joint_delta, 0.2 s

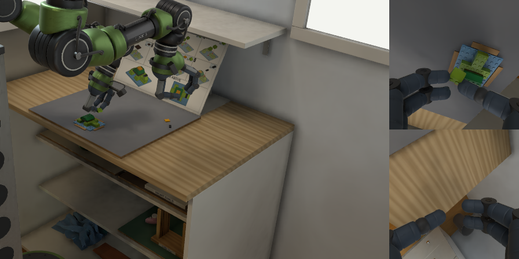R joints 2 -17 116 4 -108 24, 400 -250 196, 45 -21 -87, 78 -37 50, 20, tips 0 -19 129, 12 18 131, -12 18 131. L joints -33 4 70 12 -105 51, 359 65 54, 11 30 -95, -97 -19 -17, 8, tips 0 13 129, 12 -14 131, -12 -11 130. Torso joints 796. Base. Camera -642 -1063 779, 71 53 -46, 62 -78 8

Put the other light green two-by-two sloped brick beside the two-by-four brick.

Rt500500500i500500500m500500500 L454523442536532660497t500499499i500503499m500500500
